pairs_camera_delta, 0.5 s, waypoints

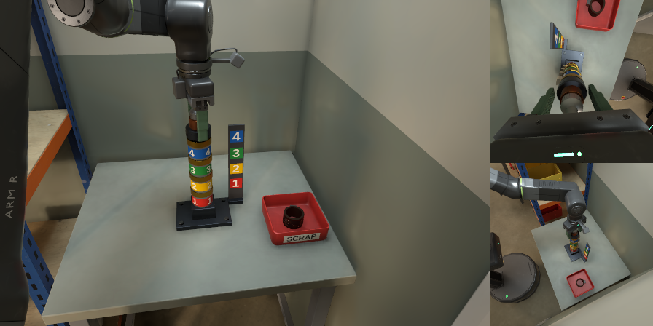R -103 -79 720, -3 83 56, 36 53 -77, 66. Base. Camera 605, 3 -83 -56

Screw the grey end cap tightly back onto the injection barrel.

position x=+0 y=+0 z=+0 rotation rx=+1.6 ry=-41.5 rz=-28.1 grip=-40 | base forward=+0 left=+0 turn_left=+0.0
